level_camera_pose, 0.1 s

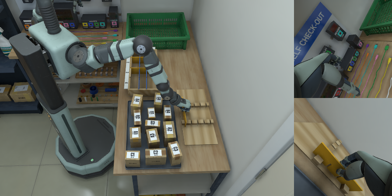R 213 1049 790, 8 100 1, 100 -8 3, 0, tips 13 33 104, 20 44 105, 6 44 105, -8 34 53. L -485 815 1504, 1 100 0, -31 1 -95, 81, tips 13 10 103, 18 -89 104, 3 -89 105, -11 -90 102. Base. Camera 1098, 0 77 64, 100 0 0
R553762447508600501600492503000t500500500i500500500m500500500r500500500 L379704626501600500469501405081t500500500i500500500m500500500r500500500 B500500500

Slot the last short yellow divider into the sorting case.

R553758447t505534479i497485492m497483489r500500499
